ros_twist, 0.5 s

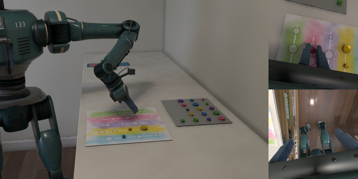R 347 -61 281, 0 0 -100, 0 -100 0, 110. L 338 442 42, 22 54 -81, 93 -37 0, 16. Base. Camera 1334 -53 510, -85 42 -33, 45 90 0

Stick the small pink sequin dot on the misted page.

right_twist: {linear: {x: 0.000, y: 0.000, z: 0.000}, angular: {x: 0.00, y: 0.00, z: 0.00}}
right_gripper: {position: 0.110}
left_twist: {linear: {x: 0.009, y: 0.024, z: -0.012}, angular: {x: 0.00, y: 0.00, z: 0.00}}
left_gripper: {position: 0.010}
cmd_vel: {linear: {x: 0.000, y: 0.000}, angular: {z: 0.000}}
